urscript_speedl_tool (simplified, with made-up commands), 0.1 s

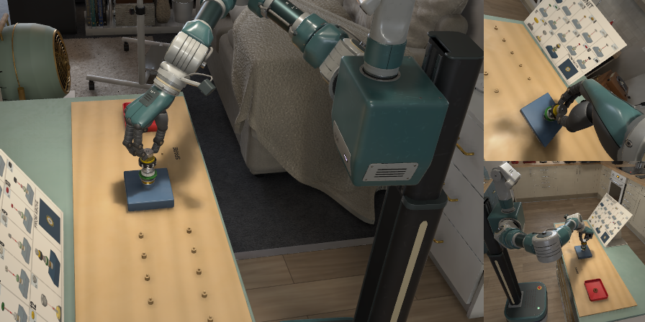R -147 765 1098, 0 100 0, -78 0 -62, 17, tips 15 31 124, 24 62 125, 7 64 125, -10 40 62, -21 40 56. Base. Camera 894, 4 58 81, 100 -7 0

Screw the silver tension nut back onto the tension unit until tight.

speedl(in_tool([-0.004, 0.008, 0.003, 0.01, -0.03, 1.80]), a=5)
rq_move(250)
set_thumb([0.001, 0.016, -0.003])
set_index([0.001, -0.012, -0.007])
set_middle([0.000, 0.000, 0.000])
set_ring([0.000, 0.000, -0.012])
set_little([-0.002, 0.000, -0.011])
set_base([0.000, 0.000, 0.00])
